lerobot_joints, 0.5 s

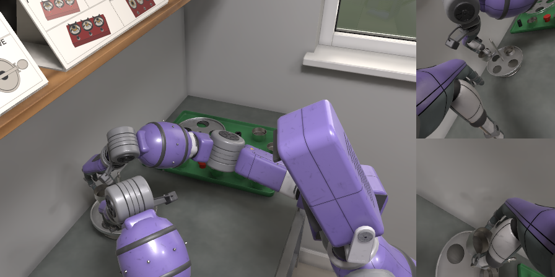R joints 131 36 -72 68 50 -98 50, 679 -297 163, -7 -13 -99, 87 -50 0, 33, tips 16 13 124, 15 77 125, 6 45 63, -10 43 56. L joints 126 5 -46 69 74 -94 -1, 580 -74 226, 1 0 -100, -50 86 0, 66, tips 15 9 124, 15 -101 125, 6 -44 74, -10 -40 66. Torso joints 305. Base. Camera 406 614 952, -1 -82 -57, -100 1 0
{"right_j1.pos": 130.6, "right_j2.pos": 35.6, "right_j3.pos": -71.6, "right_j4.pos": 68.1, "right_j5.pos": 49.9, "right_j6.pos": -98.0, "right_j7.pos": 49.8, "right_grip.pos": 34, "right_thumb_x.pos": 16.0, "right_thumb_y.pos": 13.3, "right_thumb_z.pos": 124.4, "right_index_x.pos": 15.2, "right_index_y.pos": 77.0, "right_index_z.pos": 125.2, "right_middle_x.pos": 6.3, "right_middle_y.pos": 44.7, "right_middle_z.pos": 63.2, "right_ring_x.pos": -10.0, "right_ring_y.pos": 43.1, "right_ring_z.pos": 56.0, "left_j1.pos": 125.6, "left_j2.pos": 5.2, "left_j3.pos": -46.3, "left_j4.pos": 69.4, "left_j5.pos": 73.6, "left_j6.pos": -93.7, "left_j7.pos": -1.2, "left_grip.pos": 69, "left_thumb_x.pos": 15.1, "left_thumb_y.pos": 8.8, "left_thumb_z.pos": 124.1, "left_index_x.pos": 15.4, "left_index_y.pos": -100.8, "left_index_z.pos": 125.3, "left_middle_x.pos": 6.0, "left_middle_y.pos": -43.6, "left_middle_z.pos": 74.1, "left_ring_x.pos": -10.2, "left_ring_y.pos": -40.3, "left_ring_z.pos": 66.2, "t1.pos": 304.5, "forward.pos": 0.0, "left.pos": 0.0, "turn_left.pos": 0.0}

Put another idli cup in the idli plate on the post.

{"right_j1.pos": 124.8, "right_j2.pos": 38.7, "right_j3.pos": -73.7, "right_j4.pos": 73.8, "right_j5.pos": 49.0, "right_j6.pos": -93.8, "right_j7.pos": 55.2, "right_grip.pos": 18, "right_thumb_x.pos": 17.1, "right_thumb_y.pos": 26.3, "right_thumb_z.pos": 123.1, "right_index_x.pos": 16.1, "right_index_y.pos": 65.6, "right_index_z.pos": 124.2, "right_middle_x.pos": 6.3, "right_middle_y.pos": 44.7, "right_middle_z.pos": 63.2, "right_ring_x.pos": -9.9, "right_ring_y.pos": 42.7, "right_ring_z.pos": 56.0, "left_j1.pos": 125.5, "left_j2.pos": 5.3, "left_j3.pos": -46.3, "left_j4.pos": 69.7, "left_j5.pos": 73.7, "left_j6.pos": -93.7, "left_j7.pos": -1.1, "left_grip.pos": 69, "left_thumb_x.pos": 14.9, "left_thumb_y.pos": 8.1, "left_thumb_z.pos": 123.9, "left_index_x.pos": 15.4, "left_index_y.pos": -102.4, "left_index_z.pos": 125.5, "left_middle_x.pos": 6.0, "left_middle_y.pos": -43.6, "left_middle_z.pos": 73.7, "left_ring_x.pos": -10.2, "left_ring_y.pos": -40.3, "left_ring_z.pos": 66.3, "t1.pos": 305.0, "forward.pos": 0.0, "left.pos": 0.0, "turn_left.pos": 0.0}
